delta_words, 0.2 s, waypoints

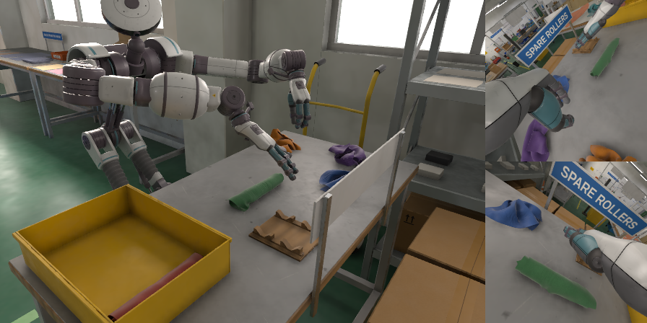R 68 522 1057, 2 100 -1, 76 -2 -65, 35, tips 72 128 92, 37 177 119, 6 189 126. L 220 447 1346, 0 100 0, -28 0 96, 30, tips 21 -33 153, 29 -83 155, 6 -83 155. Base. Camera 1465, 0 42 91, 100 -1 0

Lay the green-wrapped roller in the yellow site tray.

R left 1 tipleft 2 close 1i500500500m501499501 L left 1 down 4 away 1 tipaway 0 open 1t500500500i500500500m500500500 B500500500
